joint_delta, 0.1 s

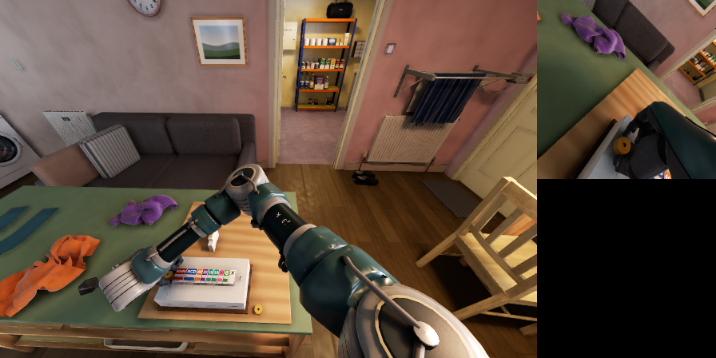R joints 82 13 -110 98 47 -91 125, 522 30 895, 0 -1 -100, 85 -52 1, 16, tips 15 25 124, 15 69 126, 6 44 74, -10 41 66, -22 39 60. Torso joints 757. Base. Camera 121 -56 1490, 61 -49 -62, -63 -78 0

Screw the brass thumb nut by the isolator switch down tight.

R515536480543457578411499t500500500i500499500m500500500r500500500l500500500 B500500500
